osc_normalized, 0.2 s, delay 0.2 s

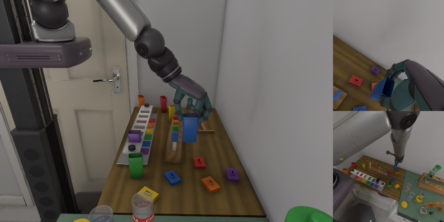R 535 -292 218, 1 -1 -100, 99 -10 1, 41, tips 15 19 124, 24 74 126, 6 75 125, -10 42 56, -22 42 51. Camera 438 -843 493, 4 91 -42, 100 -4 1

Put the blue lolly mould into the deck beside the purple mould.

[-0.238, 0.249, -0.024, 0.000, 0.000, 0.000, 0.46, 0.000, 0.000, 0.000, 0.000, 0.000, 0.000, 0.000, 0.000, 0.000, 0.000, 0.000, 0.000, 0.000, 0.000, 0.000]
